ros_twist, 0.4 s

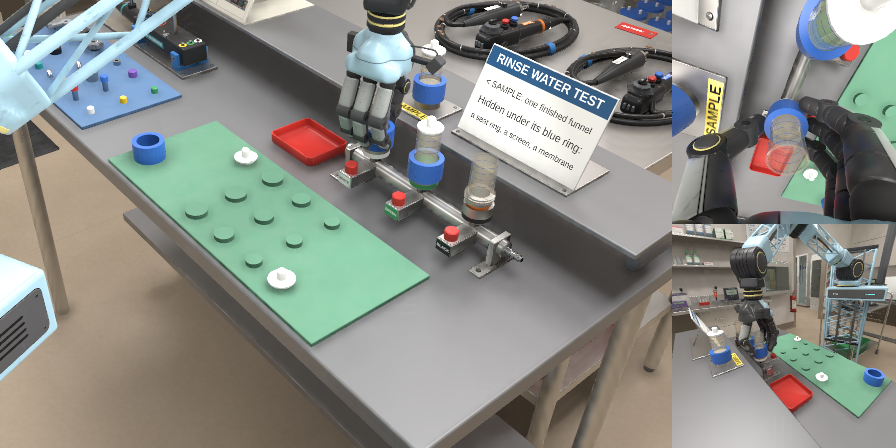R 850 -196 963, 0 0 -100, -99 13 0, 51, tips 0 -35 175, 30 27 176, 0 39 178, -30 27 177. Camera -231 -595 1626, 73 32 -60, 42 -91 4

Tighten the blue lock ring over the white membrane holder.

twist: {linear: {x: -0.002, y: -0.004, z: -0.001}, angular: {x: 0.01, y: 0.00, z: -1.69}}
gripper: {position: 0.036}
thumb: {thumb_x: 0.000, thumb_y: 0.003, thumb_z: 0.000}
index: {index_x: 0.000, index_y: 0.000, index_z: 0.000}
middle: {middle_x: 0.000, middle_y: 0.000, middle_z: 0.000}
ring: {ring_x: 0.000, ring_y: 0.000, ring_z: 0.000}
